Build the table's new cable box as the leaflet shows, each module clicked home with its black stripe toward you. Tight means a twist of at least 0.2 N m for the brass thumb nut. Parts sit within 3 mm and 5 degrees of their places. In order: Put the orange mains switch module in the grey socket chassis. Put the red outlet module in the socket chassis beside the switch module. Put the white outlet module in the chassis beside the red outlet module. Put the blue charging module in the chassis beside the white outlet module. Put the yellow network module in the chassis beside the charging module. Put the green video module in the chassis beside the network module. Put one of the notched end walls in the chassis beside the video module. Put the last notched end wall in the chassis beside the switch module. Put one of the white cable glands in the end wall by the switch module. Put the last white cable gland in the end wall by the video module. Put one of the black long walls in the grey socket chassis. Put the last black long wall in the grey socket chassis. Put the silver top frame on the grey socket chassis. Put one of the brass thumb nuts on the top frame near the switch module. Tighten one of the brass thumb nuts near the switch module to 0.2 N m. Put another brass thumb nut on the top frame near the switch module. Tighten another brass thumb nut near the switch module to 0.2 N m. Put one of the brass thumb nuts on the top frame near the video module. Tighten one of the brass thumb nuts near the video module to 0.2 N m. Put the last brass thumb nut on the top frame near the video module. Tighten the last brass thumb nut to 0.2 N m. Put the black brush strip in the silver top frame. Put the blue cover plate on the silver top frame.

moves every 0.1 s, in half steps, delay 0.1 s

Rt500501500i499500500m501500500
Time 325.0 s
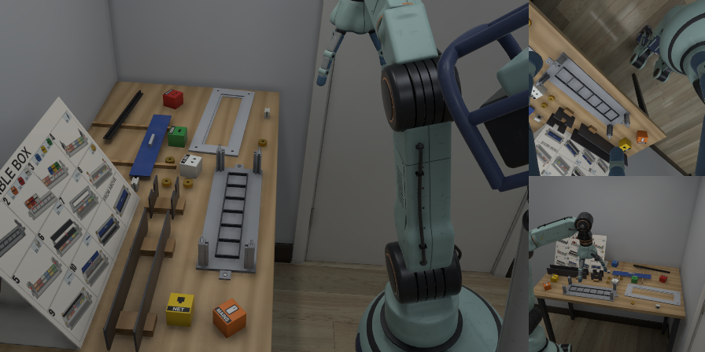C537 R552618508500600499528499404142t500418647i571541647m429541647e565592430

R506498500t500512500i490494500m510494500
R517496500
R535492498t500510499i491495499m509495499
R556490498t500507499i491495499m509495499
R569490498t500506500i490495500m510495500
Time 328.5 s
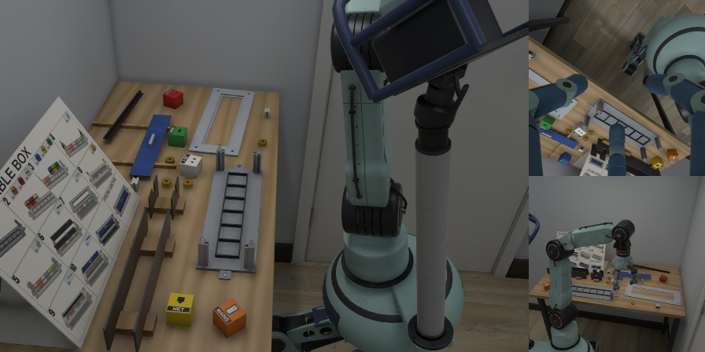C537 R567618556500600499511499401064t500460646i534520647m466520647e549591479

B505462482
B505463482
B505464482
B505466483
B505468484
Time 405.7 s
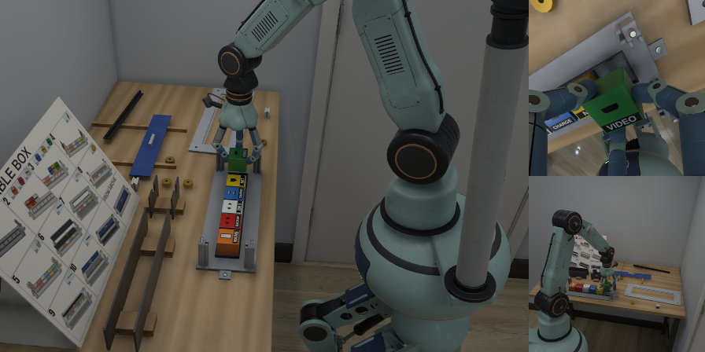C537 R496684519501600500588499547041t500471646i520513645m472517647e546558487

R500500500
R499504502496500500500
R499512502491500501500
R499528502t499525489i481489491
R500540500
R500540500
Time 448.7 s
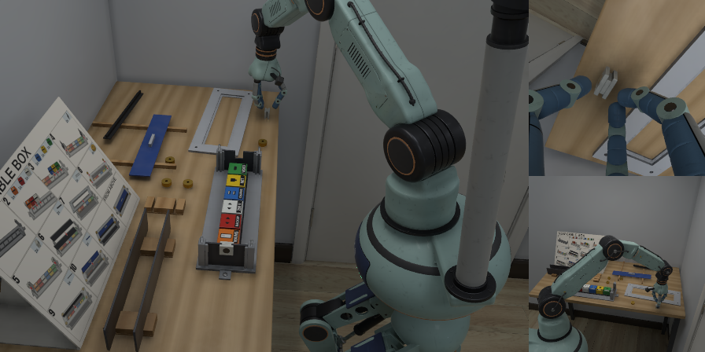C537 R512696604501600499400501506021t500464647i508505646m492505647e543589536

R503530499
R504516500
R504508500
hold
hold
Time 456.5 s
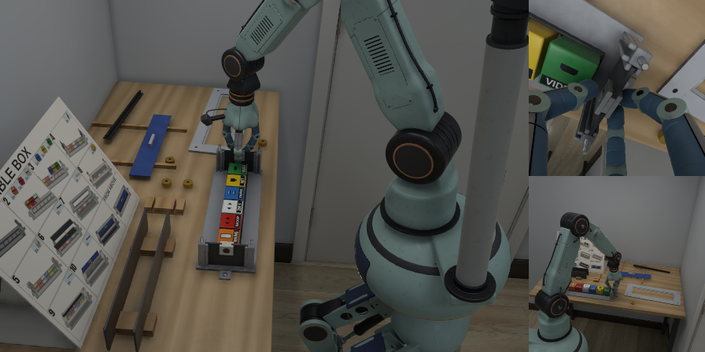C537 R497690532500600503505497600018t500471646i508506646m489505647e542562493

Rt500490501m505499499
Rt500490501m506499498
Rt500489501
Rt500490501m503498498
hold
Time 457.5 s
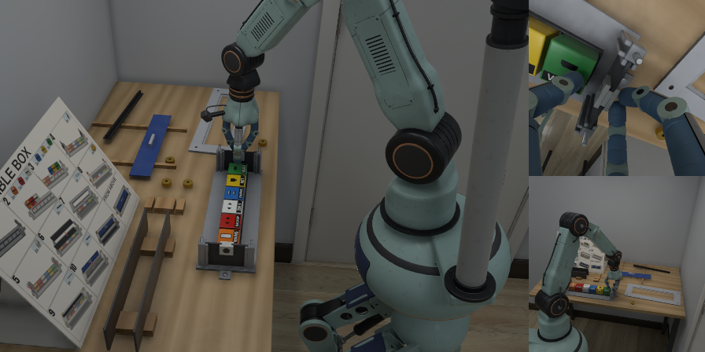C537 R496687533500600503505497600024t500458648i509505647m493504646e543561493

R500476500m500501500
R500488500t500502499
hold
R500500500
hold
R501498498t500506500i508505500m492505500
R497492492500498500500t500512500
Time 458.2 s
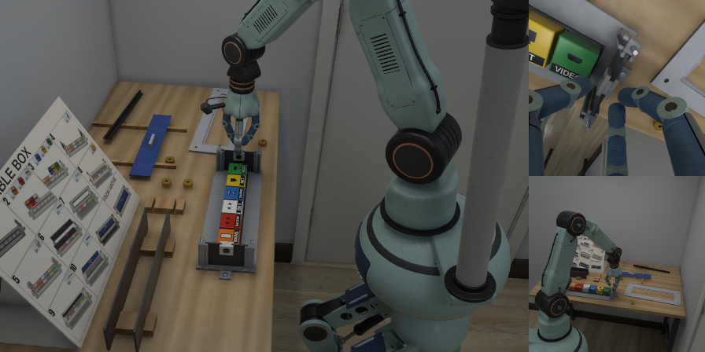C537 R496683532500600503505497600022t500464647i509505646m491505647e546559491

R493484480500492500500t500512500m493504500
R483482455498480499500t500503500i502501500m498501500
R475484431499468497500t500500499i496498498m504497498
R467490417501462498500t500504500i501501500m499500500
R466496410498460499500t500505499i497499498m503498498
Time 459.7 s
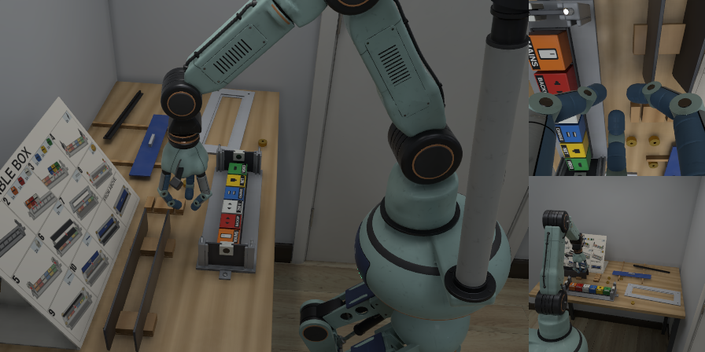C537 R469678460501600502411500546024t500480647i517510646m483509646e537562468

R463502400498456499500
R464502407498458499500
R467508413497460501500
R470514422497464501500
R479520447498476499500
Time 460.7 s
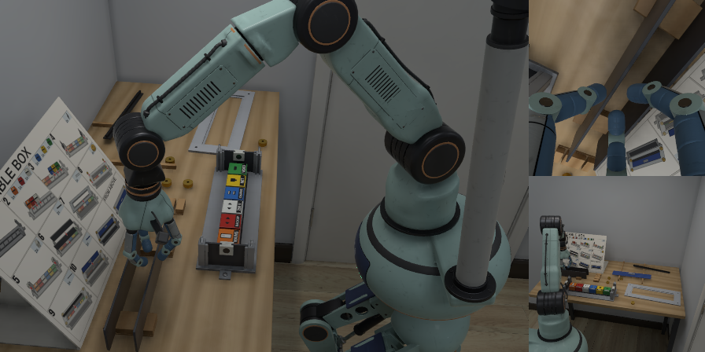C537 R458683432501600501400501504024t500480647i517510646m483509646e526572456

hold
R500518500
R500534500
R500540500
R500536500
R502522501
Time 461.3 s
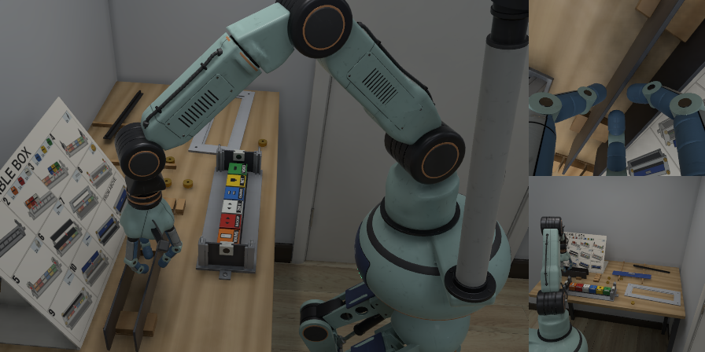C537 R458689432501600501400501504024t500480647i517510646m483509646e524575455

hold
hold
Rt500505500i497498500m504498500
hold
Rt500505500i496498500m504498500
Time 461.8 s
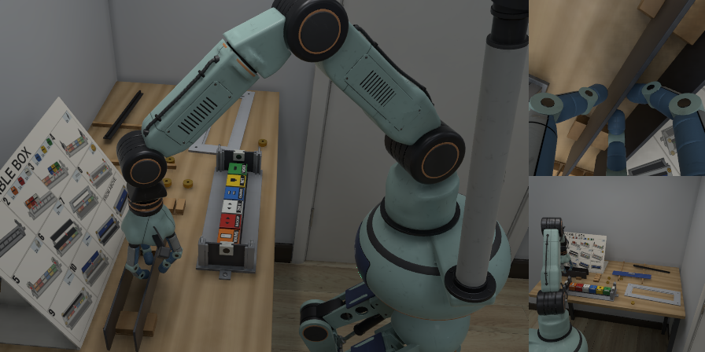C537 R458692432501600501400501504020t500482647i516509646m484509647e523576455

Rt500505500i496498500m504498500
Rt500505500i496498500m504498500
Rt500505500i496498500m504498500
Rt500505500i496498500m505497500
Rt500500499i498499500m505497500
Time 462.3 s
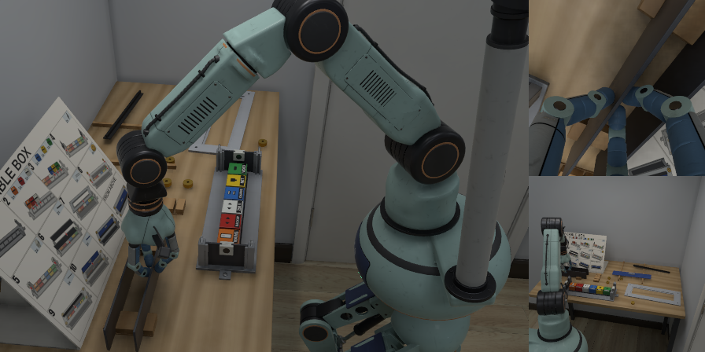C537 R458691432501600501400501504008t500489647i511507647m489507647e523576455

Rt500499499i501500500m505496499
Rt500503499i499498500m502497499
Rt500513494i487492492m513491491
Rt500523488i476486482m523485481
Rt500528482i471482475m529481472
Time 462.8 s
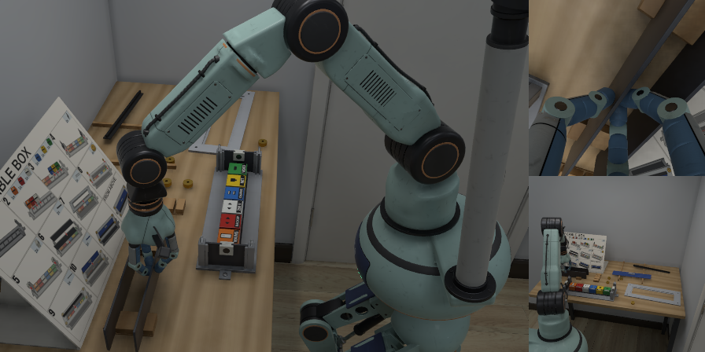C537 R458692432501600501400501504001t500490647i507505645m495505646e523576455

Rm528482474
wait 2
R500496500
R500486500
R500470500
R500446500
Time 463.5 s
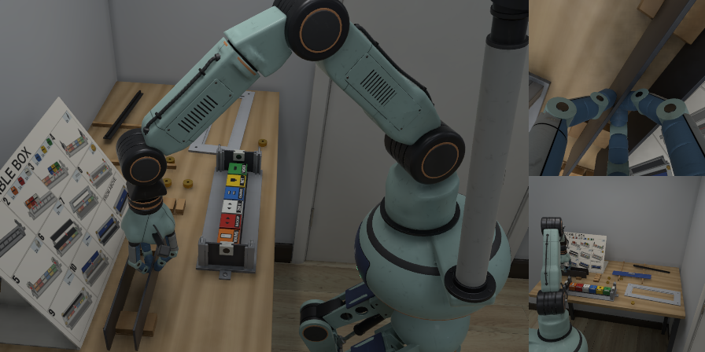C537 R458689432501600501400501504000t500491646i505505645m495505646e524574456

R503424503
R521418525
R543424550
R562446573
R573468585
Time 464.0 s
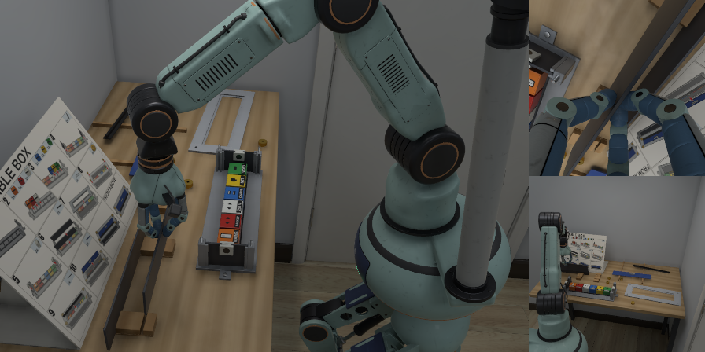C537 R466670442500600501400500504000t500491646i505505645m495505646e538562463

R580484592
R584490596
R584490596
R585490598
R579492592
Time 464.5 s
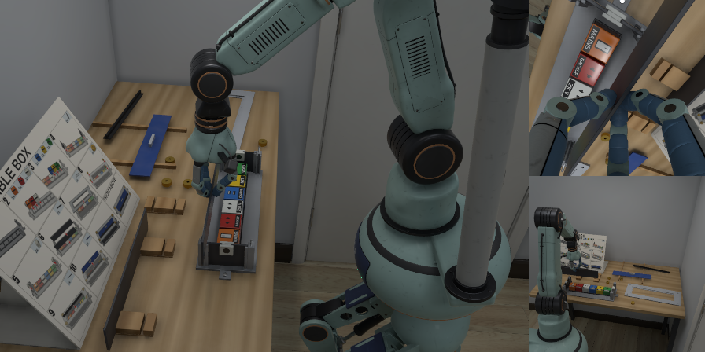C537 R489666467500600500400500504000t500491646i505505645m495505646e559552472

R573496585
R569502577
R561508570
R541516550
R521520525
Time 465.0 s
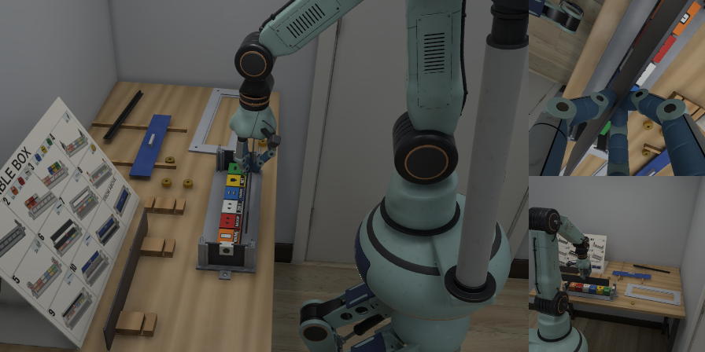C537 R505667486501600500400501504000t500491646i505505645m495505646e570549473

R507512511
R503504503
hold
hold
R500508500499500497500
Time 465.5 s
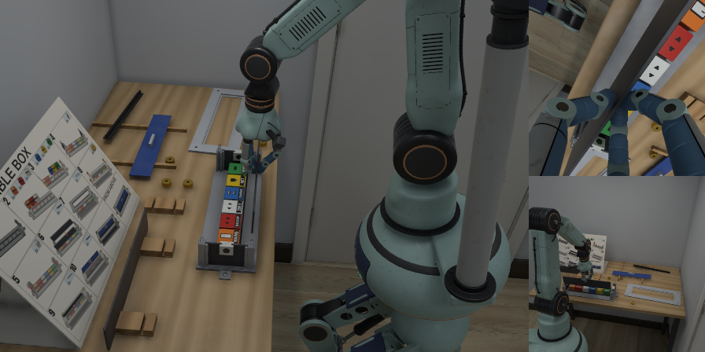C537 R507670488501600500400501504000t500491646i505505645m495505646e570549473

R500518500497502497500
R500522500497502497500
R500520500
R501514503
R500506504
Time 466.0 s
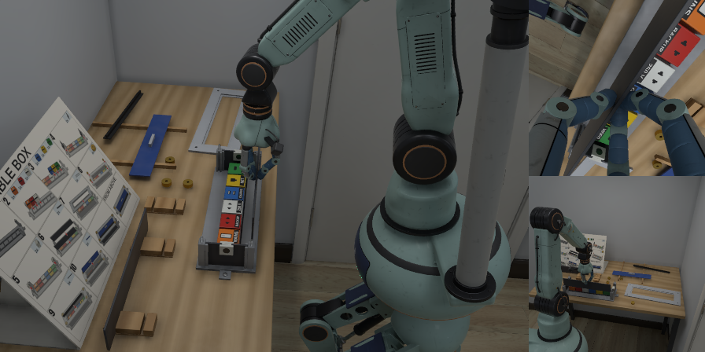C537 R507674488503600498400504505000t500491646i505505645m495505646e565550474

R499510502502500501500
R501516498504500500500
R501510498504500500500
R501502498
hold
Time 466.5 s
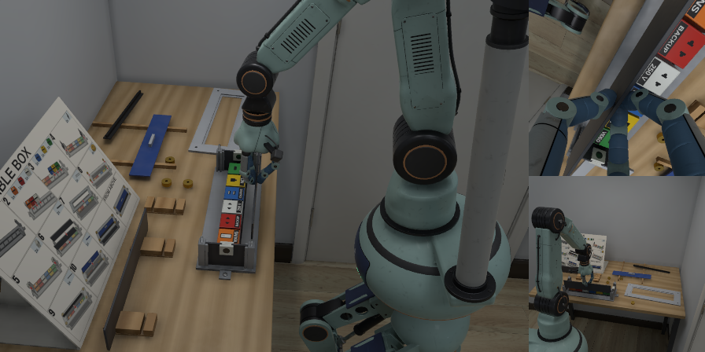C537 R507677488503600501400503505000t500491646i505505645m495505646e563551474

hold
R500514500
R500532500
R499548502
R499556502
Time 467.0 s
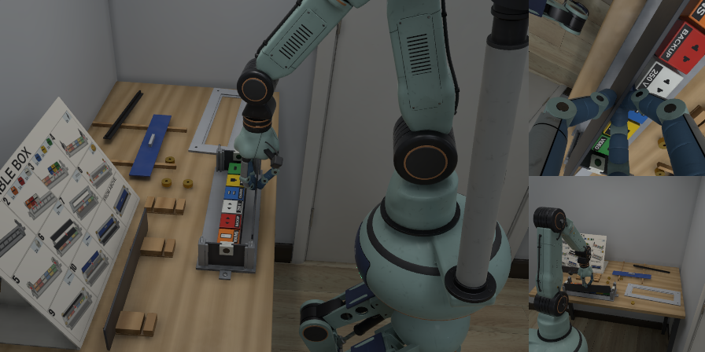C537 R507682487503600501400503505000t500492646i506505645m496505645e560551475

R499552502
R500540500t500525483
R500526500
hold
hold
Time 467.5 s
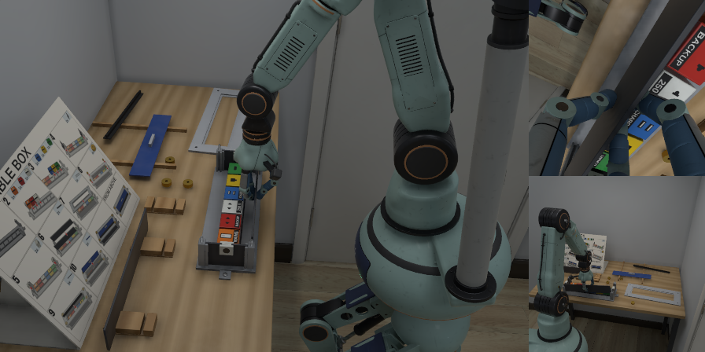C537 R507688488503600501400503505000t500492646i505505645m496505645e553554476

R500508500t500513493i485490490m515490489
R500502500t500500501i499500500m501500500
R500502500t500498500i502501500m498501500
R500502500t500496500i503502500m497502500
R500494500503500499500t500494499i504502500m494502500
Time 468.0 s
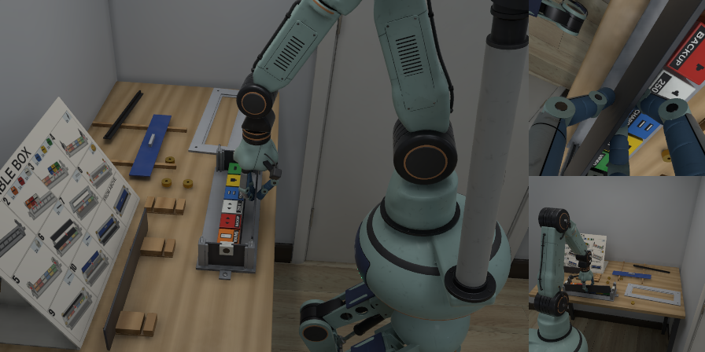C537 R507688487503600501400503505005t500488647i508507645m493507646e554554476

R501484498506500500500t500494499i505501500m493502500
R500476496510500502500t500496500i505501501
R500472496511500500500
R499476497511500500500i502500501m498500501
R501482498509500499500i502500501
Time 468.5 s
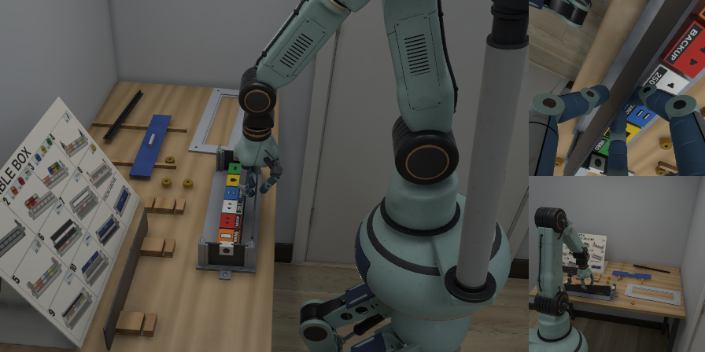C537 R507682487503600509400503505017t500483646i513508646m486509646e559552474

R501490498
hold
hold
hold
Rt500505500i495497500m505497500
hold
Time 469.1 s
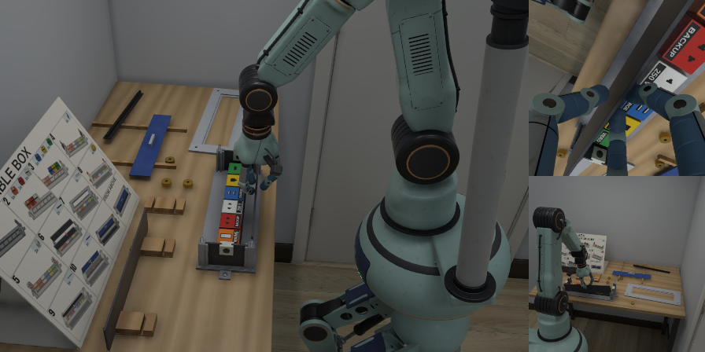C537 R507681487504599511400503505018t500483646i515508647m486509647e560551474

Rt500505500i495497500m505497500
Rt500505500i495497499m505496499
Rt500505500i499500499m505496499
Rt500499500m505496500
Rt500507496i492494495m508494495
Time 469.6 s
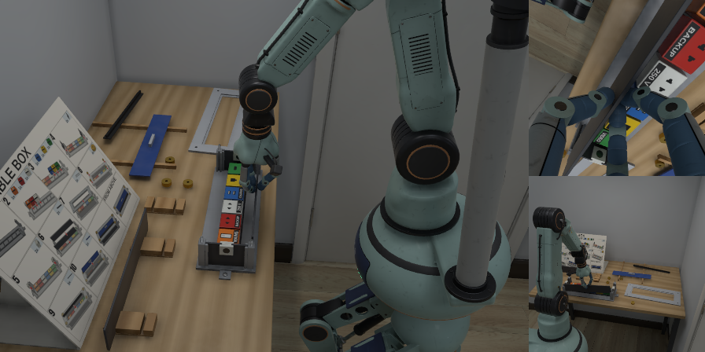C537 R507681487503599511400503505005t500489648i509506647m492506648e560551474

R500500500t500521487i475485482m524485480
Rt500532477i465479466m535478462
Rt500535473i463478460m537477457
hold
Rt500533474
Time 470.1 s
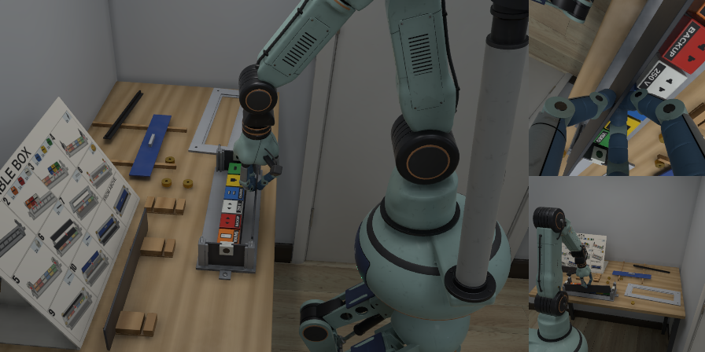C537 R507681487503599511400503505000t500491646i505505644m496505646e560551474

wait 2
R500496500
R500494500498500499500
R499492502496500500500
R499490502494500500500
R499490502494500500500
R501488503494500500500
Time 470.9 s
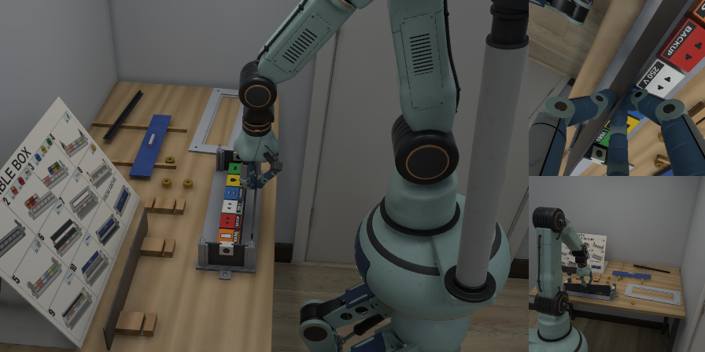C537 R506680487503600508400503505000t500491646i505505644m496505646e561551474

R501488503492500499500
R501492503492500499500
R501494503
R501496503498500499500
R500498500498500499500
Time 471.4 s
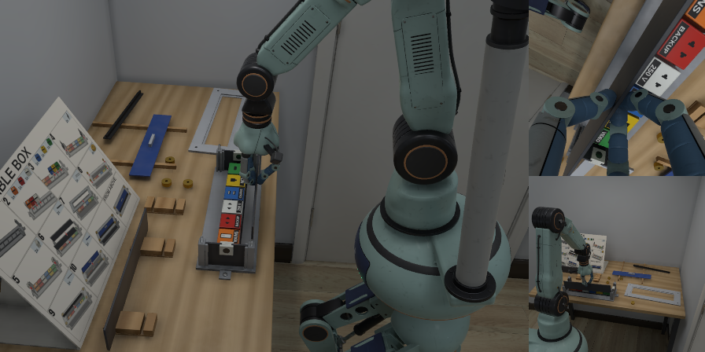C537 R507678488504600502400503505000t500491646i505505644m496505646e563551474

hold
hold
R500498500499500502500
hold
R502500501497500501500
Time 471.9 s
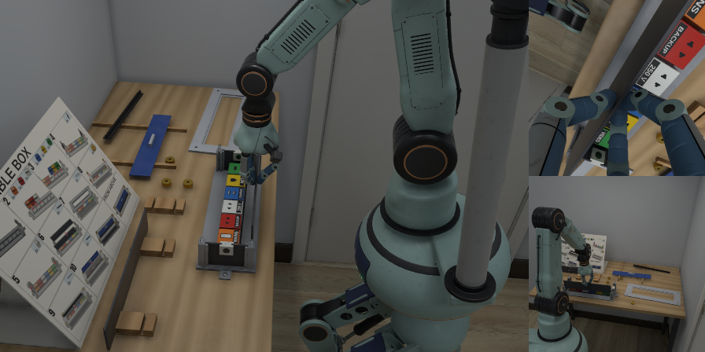C537 R506677487503600501400503505000t500491646i505505644m496505646e563551474

R499504502496500500500
R499508502
R500512500
R501516498
R500516500
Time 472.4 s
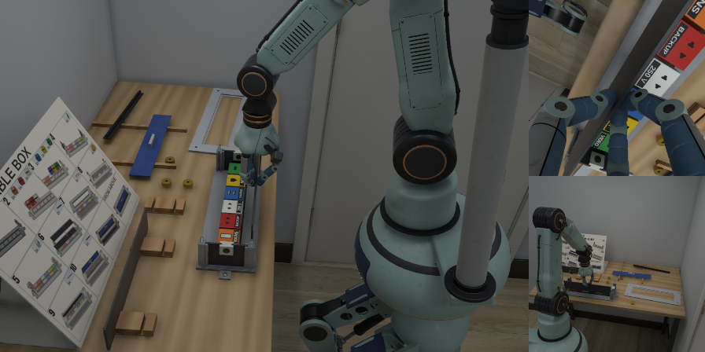C537 R506679488503600499400503505000t500491646i505505644m496505646e561551475

R500508500
R500502500
hold
hold
R500510500
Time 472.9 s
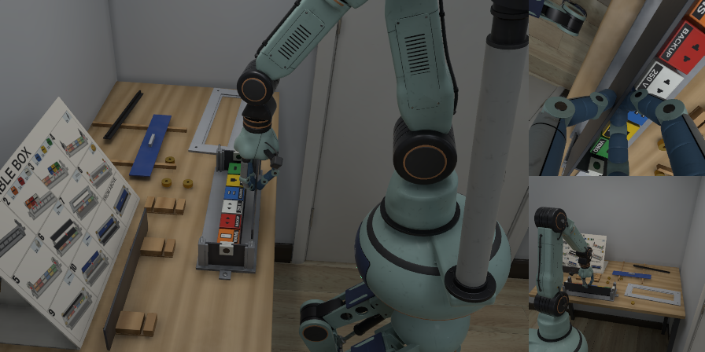C537 R507682488503600499400503505000t500491646i505505644m496505646e559552475

R500522500
R500532500501500503500
R500536500
R502528501
R500516500
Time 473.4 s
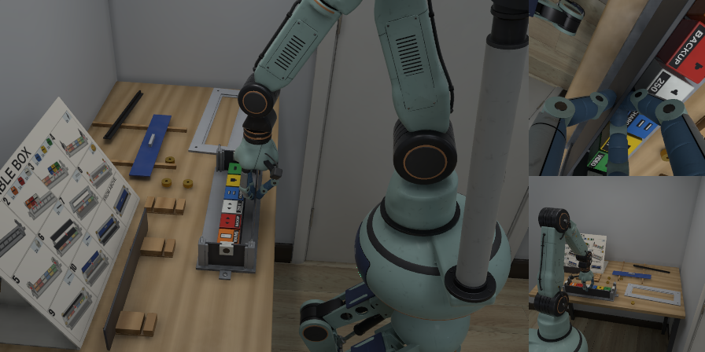C537 R507689488501600500400501504000t500491646i505505644m495505646e554554476

R500508500
hold
hold
Rt500518489i479487483m522486482
Rt500499500i499500500m501500500
Rt500498500i502501500m498501500
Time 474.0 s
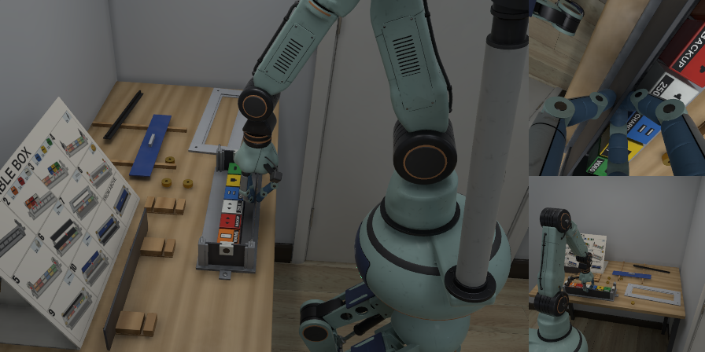C537 R507690488501600500400501504000t500490646i505505645m495505646e552554477

Rt500497500i503502500m497502500
Rt500491500i508504500m491505499
Rt500490500i508503501m491504500
Rt500494500i507503501m492503500
Ri505501501
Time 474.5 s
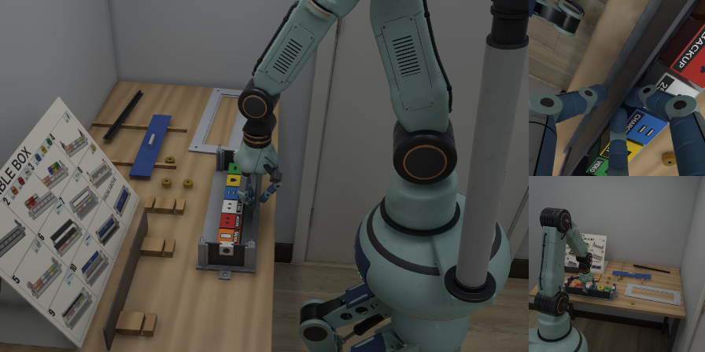C537 R507691488501600500400501505021t500479646i514509646m485510646e552555477

hold
hold
R500492500
R500480500
R492464493
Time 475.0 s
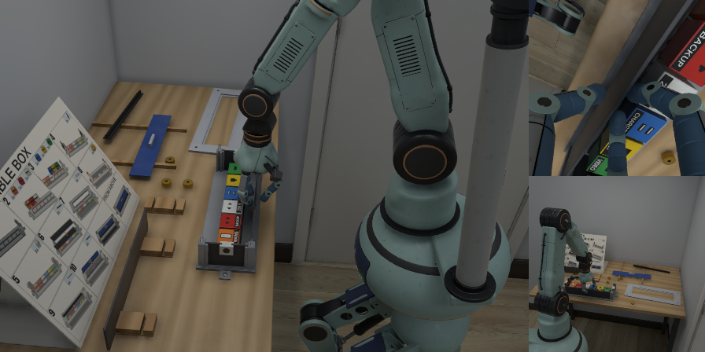C537 R507689488501600500400501505024t500479646i517510646m483510646e554554476

R480450480
R458454463
R438474444
R424490430
R419496426
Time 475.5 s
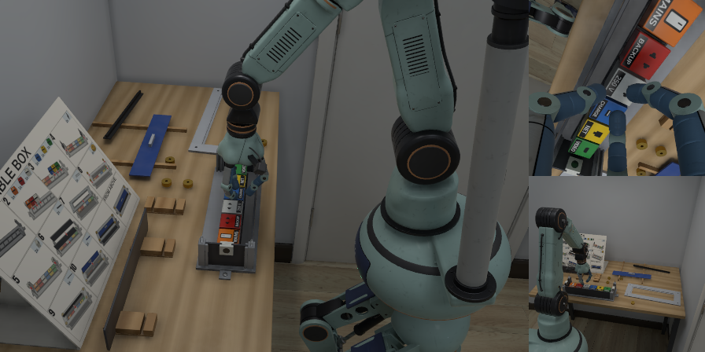C537 R494680476502600500400502505024t500480646i517510646m483510646e553554473

R414496422
R408496416
R403498412499498502500
R402498409
R407498413
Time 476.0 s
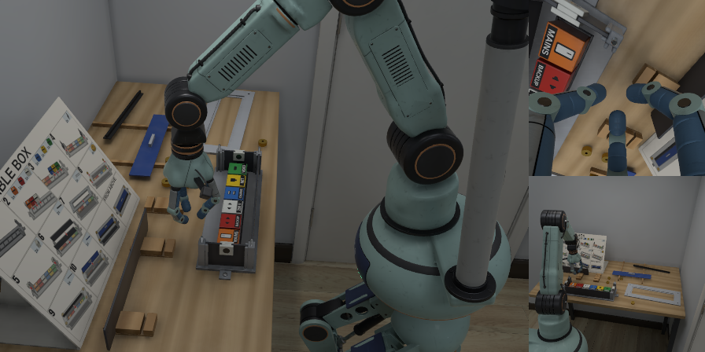C537 R471679456502600501400502504024t500480646i517510646m483510646e540561468

R411498419
R418504428
R425512433
R441518446
R465522468
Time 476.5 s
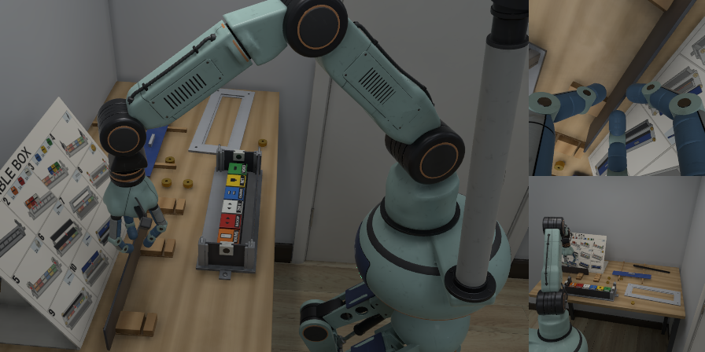C537 R449680435502600501400502504024t500480646i517510646m483510646e523575458

R484518485
hold
hold
R499500502
hold
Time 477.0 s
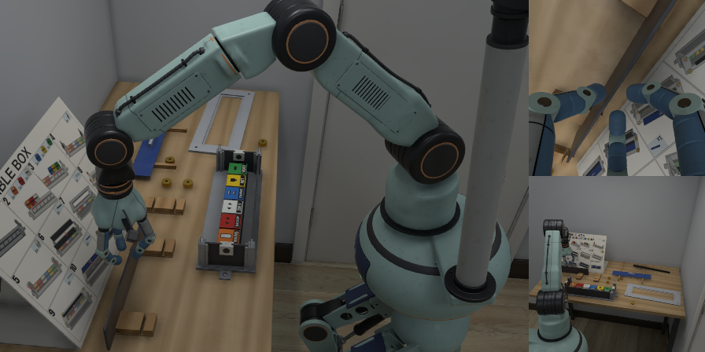C537 R446683432501600501400501504024t500480646i517510646m483510646e519580455

R500508500
R500524500
R500536500
R500540500
R500530500
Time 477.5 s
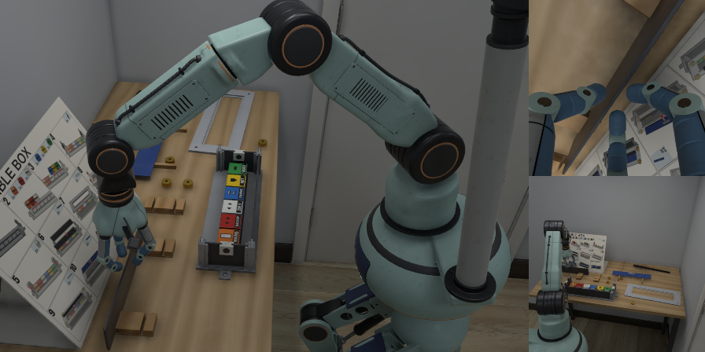C537 R446689432501600501400501504024t500480646i517510646m483510646e518582455

R500514500
hold
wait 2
Rt500504500i497498500m503498500
hold
Rt500504500i496498500m503497500
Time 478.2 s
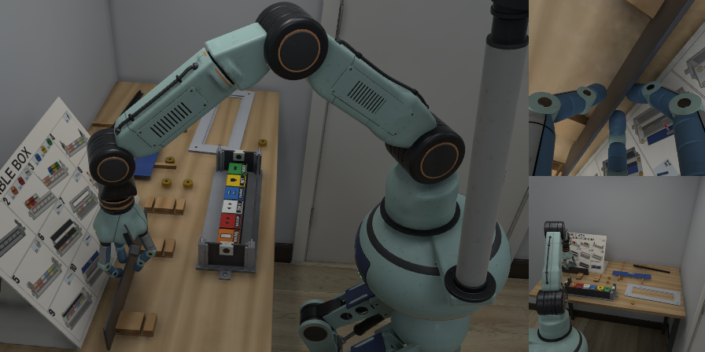C537 R446692432501600501400501504021t500482646i516509646m484510646e516583455

Rt500504500i496498500m503497500
Rt500504500i496498500m503498500
Rt500504500i496498500m504498500
Rt500504500i496498500m504498500
Rt500504500i496498500m504498500
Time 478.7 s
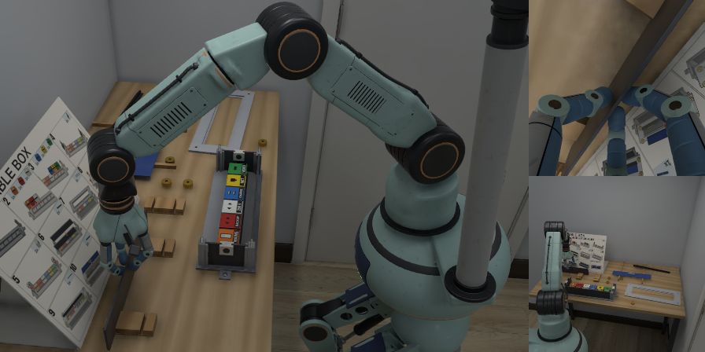C537 R446692432501600501400501504009t500487646i510506647m489506646e516583455

Rt500499500i500499500m504497500
Ri501500500m504497500
Rm505497500
Rt500506498i494496497m506496497
Rt500516492i481489488m517490487
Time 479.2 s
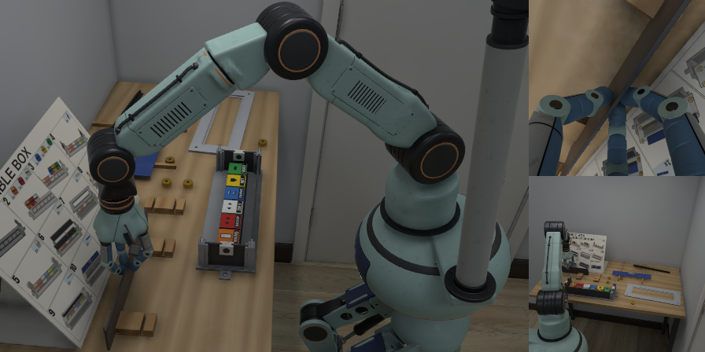C537 R446692432501600501400501504006t500486647i510506647m494504647e516583455

Rt500524486i472484478m526484476
Rt500525483i471483474m528483473
Rt500525484
hold
hold
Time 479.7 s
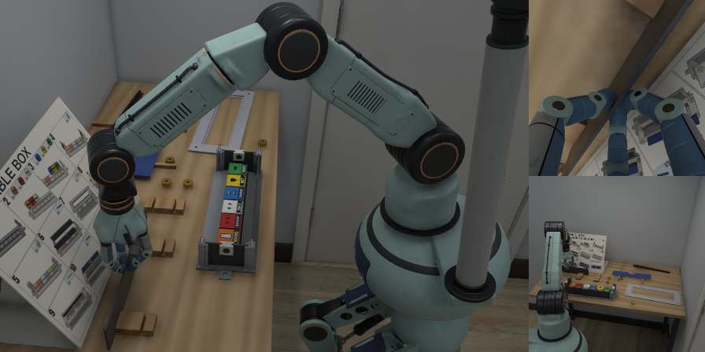C537 R446692432501600501400501504000t500490646i506504645m496504646e516583454

R500490500
R500478500
R507466511
R517452528
R532450551
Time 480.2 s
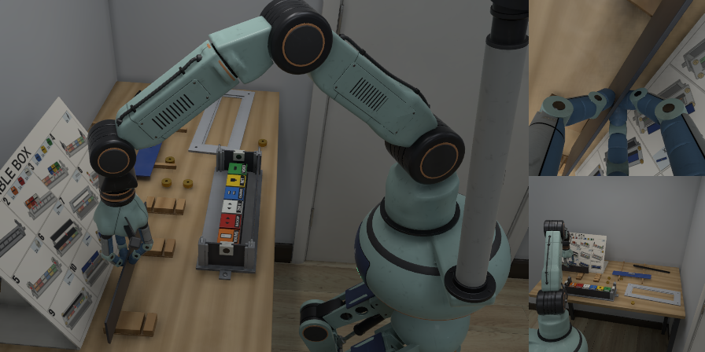C537 R446687434501600501400501504000t500490646i506504645m496504646e518581455

R547456573
R557464588
R561466594
R563466599
R564466601
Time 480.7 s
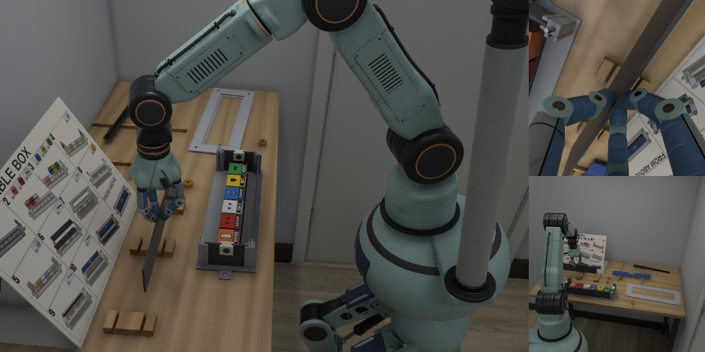C537 R462675458500600500400500504000t500490646i506504645m496504646e535564468

R563466599
R559470593
R553476586
R549484580
R539496566
